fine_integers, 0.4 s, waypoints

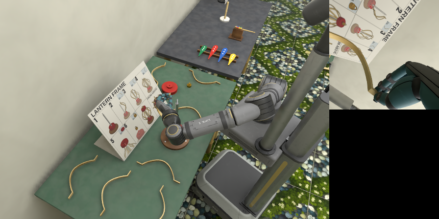R 338 359 304, 38 -92 -13, 93 36 10, 0, tips 13 34 104, 19 43 106, 8 45 104. Base. Camera -162 863 1066, 46 -44 -77, -69 -72 0
33846,35948,30421,10612,14140,-7939,0,1314,3360,10415,1949,4331,10566,757,4481,10437,0,0,0

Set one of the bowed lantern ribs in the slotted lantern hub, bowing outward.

34095,35530,29515,10613,14137,-7938,6,1908,6273,8803,1579,2774,9840,363,3208,9725,25,0,-1
